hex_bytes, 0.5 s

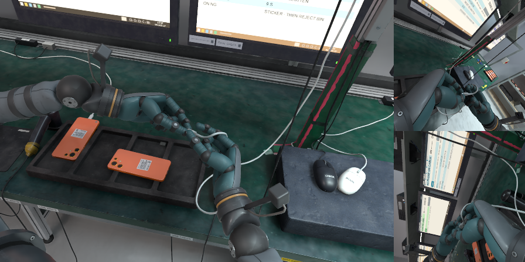R 27 359 400, -76 -35 55, 52 17 84, 11, tips 15 28 125, 15 66 125, 6 44 78, -10 40 66, -21 39 60. L 2 369 419, 79 29 -54, -52 -17 -84, 0, tips 15 -39 124, 16 -54 125, 7 -44 66, -10 -42 59, -22 -41 53. Camera 1409, 5 66 75, 100 -8 0

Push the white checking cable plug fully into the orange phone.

800800800800800800E288008008008008008008077FB7DC8008008008008008008EA82B7CE8074CA7FEFFF8047F17FA80580F8028007F87EA8017FA7EE7FF7F27F0
